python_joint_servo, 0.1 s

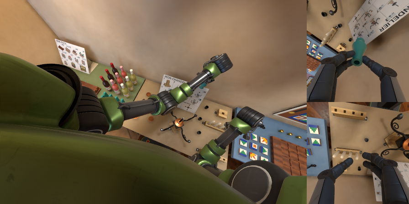R joints 21 -3 126 -31 -99 -135, 403 -400 1140, -1 3 -100, -21 98 3, 22, tips 0 -20 146, 12 19 146, -12 19 146. L joints -36 44 70 -31 -89 -105, 661 -158 1223, 11 -26 -96, 78 62 -8, 13, tips 0 16 144, 12 -14 146, -12 -13 146. Torso joints 844. Base. Camera 92 21 1828, 39 16 -91, 38 -92 0
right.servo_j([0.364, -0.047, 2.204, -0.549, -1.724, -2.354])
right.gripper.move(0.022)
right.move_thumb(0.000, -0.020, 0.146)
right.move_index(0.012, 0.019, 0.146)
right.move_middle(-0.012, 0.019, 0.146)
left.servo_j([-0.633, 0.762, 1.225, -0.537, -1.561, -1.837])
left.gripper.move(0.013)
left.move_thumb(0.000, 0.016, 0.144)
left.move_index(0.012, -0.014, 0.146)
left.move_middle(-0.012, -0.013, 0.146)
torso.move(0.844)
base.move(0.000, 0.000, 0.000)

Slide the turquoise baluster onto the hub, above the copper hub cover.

right.servo_j([0.367, -0.061, 2.227, -0.547, -1.726, -2.358])
right.move_thumb(0.000, -0.021, 0.145)
left.servo_j([-0.638, 0.745, 1.267, -0.541, -1.580, -1.844])
left.gripper.move(0.000)
left.move_thumb(0.000, -0.004, 0.135)
left.move_index(0.012, 0.005, 0.137)
left.move_middle(-0.012, 0.003, 0.138)
base.move(-0.018, 0.003, 0.000)
